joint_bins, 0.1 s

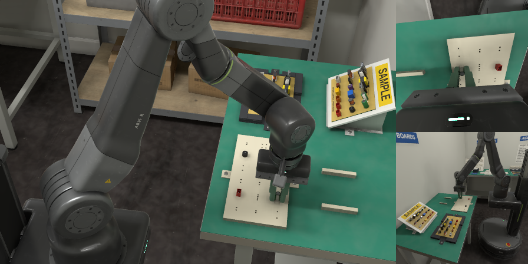R joints -33 36 99 0 45 125, 456 178 16, 0 0 -100, -100 4 0, 12. Torso joints 381. Base. Camera 374 -618 960, -9 72 -69, 99 14 1

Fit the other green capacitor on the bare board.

125 125 125 127 134 116 19 128 128 128 128
